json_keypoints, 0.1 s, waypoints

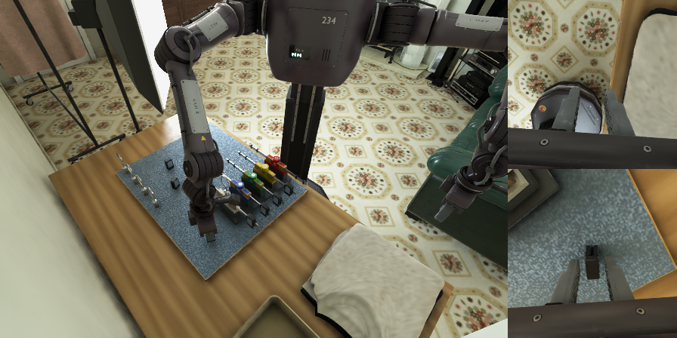R 575 -207 811, 0 0 -100, 87 48 0, 29. L 427 431 926, 0 0 -100, 85 -53 0, 28. Base. Camera 958 25 1542, -67 -16 -73, -24 97 0
{"right": {"points": [575.9, -207.8, 931.0, 554.0, -219.2, 811.1, 597.0, -195.4, 811.0]}, "left": {"points": [427.3, 431.9, 1046.1, 447.6, 418.7, 926.1, 406.7, 444.3, 926.1]}, "base": [0.0, 0.0, 0.000]}

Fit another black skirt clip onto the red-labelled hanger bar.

{"right": {"points": [576.1, -207.8, 921.0, 554.5, -219.3, 801.0, 597.4, -195.5, 801.0]}, "left": {"points": [427.5, 431.6, 1046.1, 448.1, 418.8, 926.1, 406.7, 443.7, 926.1]}}
